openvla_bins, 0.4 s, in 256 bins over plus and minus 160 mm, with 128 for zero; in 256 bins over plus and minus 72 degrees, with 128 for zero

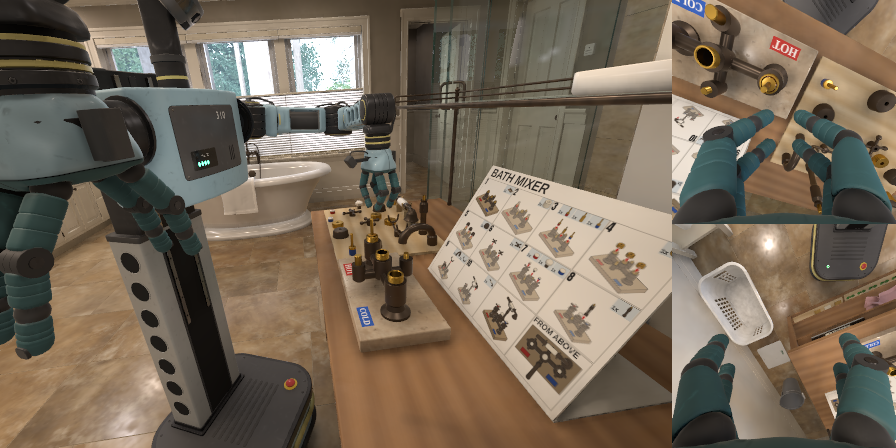R -179 41 242, 7 93 36, 29 -36 89, 112, tips 19 -66 131, 19 66 131, -19 66 131, -19 -66 131. L 109 -54 757, 7 94 34, -49 -27 83, 20, tips 19 18 131, 19 -18 131, -19 -17 131, -19 17 131. Base. Camera 416, -7 -93 -36

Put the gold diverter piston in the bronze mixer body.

128 128 128 128 128 128 255 128 128 128 128 128 128 128 128 128 128 128 128 149 112 210 125 83 112 45 128 128 128 128 128 128 128 128 128 128 128 128 128 128 128
